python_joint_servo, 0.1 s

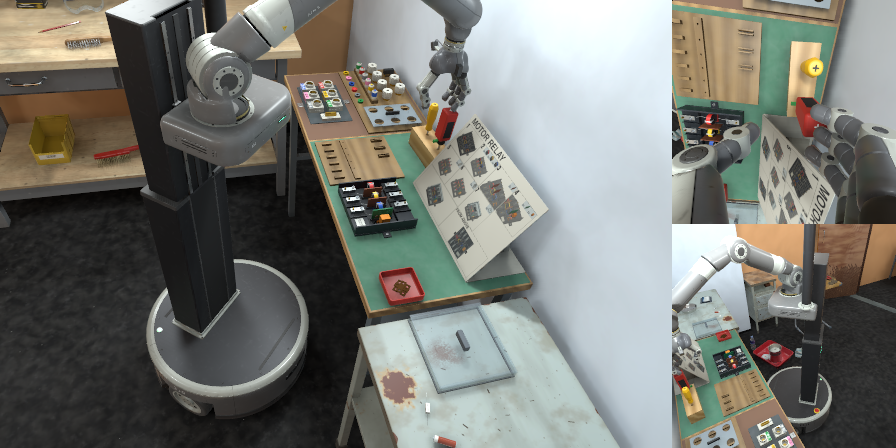R joints -55 53 1 69 -20 69 -7, 445 572 264, 0 0 -100, 70 71 0, 68, tips 0 -43 176, 30 41 178, 0 49 178, -30 41 178. Torso joints 923. Base. Camera 702 -803 1081, -26 65 -72, 89 45 9
arm.servo_j([-0.965, 0.920, 0.022, 1.197, -0.350, 1.198, -0.129])
arm.gripper.move(0.068)
arm.move_thumb(0.000, -0.043, 0.176)
arm.move_index(0.030, 0.041, 0.178)
arm.move_middle(0.000, 0.049, 0.178)
arm.move_ring(-0.030, 0.041, 0.178)
torso.move(0.923)
base.move(0.000, 0.000, 0.000)

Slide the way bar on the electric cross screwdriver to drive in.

arm.servo_j([-0.959, 0.986, 0.019, 1.080, -0.368, 1.263, -0.162])
